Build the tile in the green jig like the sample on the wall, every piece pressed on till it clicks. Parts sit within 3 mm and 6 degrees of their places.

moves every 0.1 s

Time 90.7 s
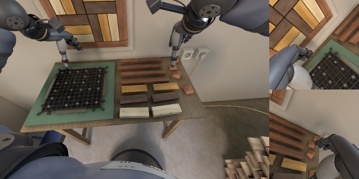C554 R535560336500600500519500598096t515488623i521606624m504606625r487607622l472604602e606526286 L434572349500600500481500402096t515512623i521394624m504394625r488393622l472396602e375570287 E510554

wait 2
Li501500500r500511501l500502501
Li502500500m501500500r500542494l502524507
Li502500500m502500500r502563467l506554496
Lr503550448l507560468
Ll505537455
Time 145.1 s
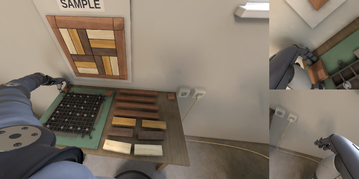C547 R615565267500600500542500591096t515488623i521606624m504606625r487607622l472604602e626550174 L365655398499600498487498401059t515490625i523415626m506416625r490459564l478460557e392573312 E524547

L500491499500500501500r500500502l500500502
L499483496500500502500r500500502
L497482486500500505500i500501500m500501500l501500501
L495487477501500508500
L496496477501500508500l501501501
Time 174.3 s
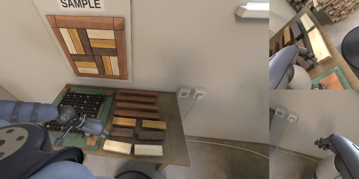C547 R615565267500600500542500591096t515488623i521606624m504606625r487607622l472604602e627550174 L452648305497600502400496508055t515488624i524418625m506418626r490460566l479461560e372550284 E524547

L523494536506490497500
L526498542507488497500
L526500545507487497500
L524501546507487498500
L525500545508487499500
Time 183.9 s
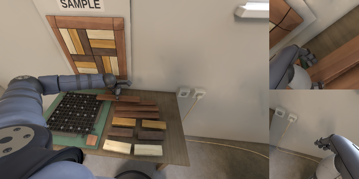C547 R615565267500600500542500591096t515488623i521606624m504606625r487607622l472604602e626550174 L470644369498598482493482402045t515483624i523424626m507424625r490459556l478458551e398570319 E524547

L447500497503501500500
L448500501502501500500
L450499507502501499500
L450499512503501500500
L451499517503501500500
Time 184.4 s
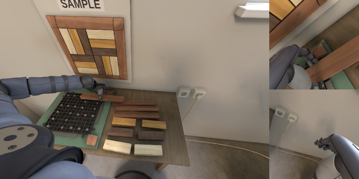C547 R615565267500600500542500591096t515488623i521606624m504606625r487607622l472604602e626550174 L442644371499599487491487401045t515483624i523424626m507424625r490457556l478458551e383561305 E524547

L452500520503501500500
L453500523503500500500
L455500525503500500500
L456499525
L458499523502501500500
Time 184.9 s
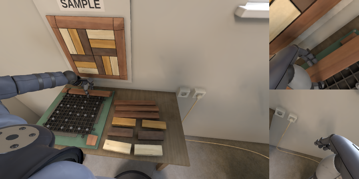C547 R615565267500600500542500591096t515488623i521606624m504606625r487607622l472604602e626550174 L417644384499600491490491401045t515483624i523424626m507424625r490457556l478458551e380558301 E524547

L468501518503501500500
L479503511
L491502505
hold
hold
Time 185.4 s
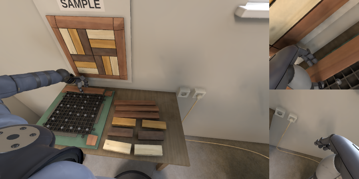C547 R615565267500600500542500591096t515488623i521606624m504606625r487607622l472604602e626550174 L407645390499600494489494401045t515483624i523424626m507424625r490457556l478458551e380559301 E524547

hold
hold
hold
L500506504500500499500
L501512508500500498500
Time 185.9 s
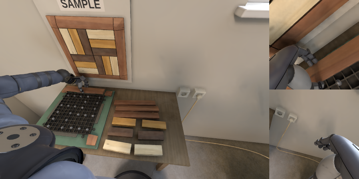C547 R615565267500600500542500591096t515488623i521606624m504606625r487607622l472604602e626550174 L408647391500600494489494401045t515483624i523424626m507424625r490457556l478458551e381559302 E524547

L501515508500500498500
L501513506e507505510
L500510503500500499500
L500506501t502478495i499512497m499511497
Lt500492499i500504499m500504499
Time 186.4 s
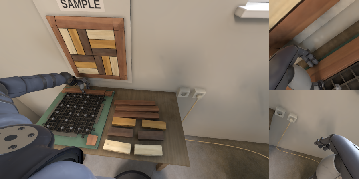C547 R615566267500600500542500591096t515488623i521606624m504606625r487607622l472604602e626550174 L408652393502600494489494401039t515480624i523429624m506424625r490457556l478458551e384562306 E524547

Lt500503500i500497500m500498500
Lt500505500i500492501m500497500
Lt500506500i500492501m500496500
Lt500507500i500493500m500495500r500501502l500501501
Lt500504500i500496500m500497500r500502504l501502503
